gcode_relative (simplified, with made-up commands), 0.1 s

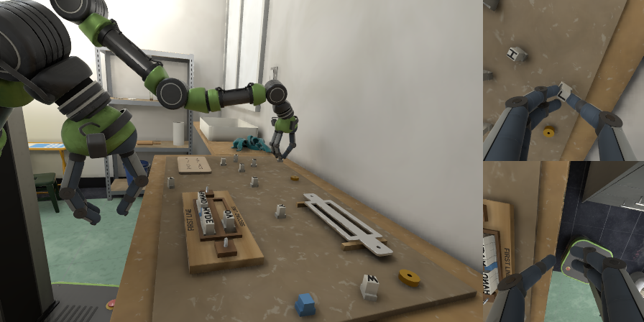R 405 -289 899, 0 0 -100, -86 -51 -1, 21, tips 0 -20 145, 12 18 147, -12 19 147. L 767 269 869, -4 -2 -100, 90 44 -4, 7, tips 0 12 145, 12 -14 147, -12 -10 146. Base. Camera 596 -625 1080, 2 96 -27, 100 0 7

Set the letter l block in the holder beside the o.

T1 G91 G1 X0.0 Y0.0 Z0.0 A0.0 B0.0 C0.0 S21.2
T2 G91 G1 X-10.1 Y-22.1 Z5.2 A-0.1 B0.4 C9.8 S0.0
